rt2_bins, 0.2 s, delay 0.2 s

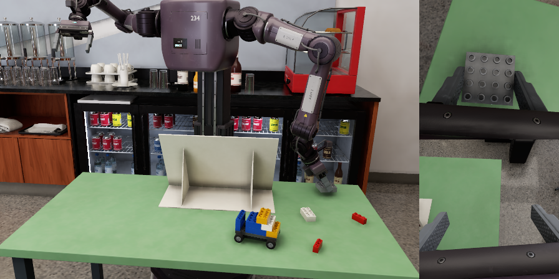R 345 -394 546, 60 28 -75, 46 -89 4, 110. L 13 551 35, -29 46 -84, 86 51 -1, 63. Base. Camera 1428 721 633, -86 -42 -29, -44 90 1

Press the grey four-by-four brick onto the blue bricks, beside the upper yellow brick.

0 128 128 128 128 128 128 0 162 137 148 128 128 120 135 128 128 128
